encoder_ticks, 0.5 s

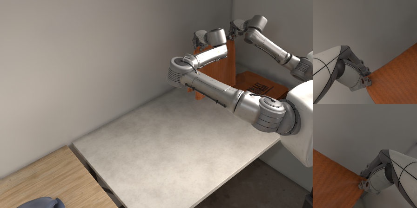R joints 65 19 -29 90 11 -83 42, 821 -66 399, 44 3 -90, 89 7 44, 3, tips 16 37 135, 26 55 136, 6 57 137, -11 52 131. L joints 91 55 -83 103 34 -68 90, 802 146 399, 45 3 -89, -89 -7 -45, 2, tips 16 -35 135, 26 -52 135, 9 -55 137, -11 -52 132. Torso joints 745. Base. Camera -607 866 1195, 77 -24 -60, -35 -93 -8
2782,2265,1720,3072,2174,1108,2520,3,16,37,135,26,55,136,6,57,137,-11,52,131,3079,2670,1102,3223,2431,1269,3069,2,16,-35,135,26,-52,135,9,-55,137,-11,-52,132,745,0,0,2048

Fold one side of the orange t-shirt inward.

2810,2189,1668,3040,2102,1047,2601,0,22,81,113,18,29,123,5,41,128,-11,52,132,3050,2771,1097,3246,2452,1383,3006,0,22,-80,113,18,-29,123,5,-39,128,-11,-52,132,745,0,0,2048
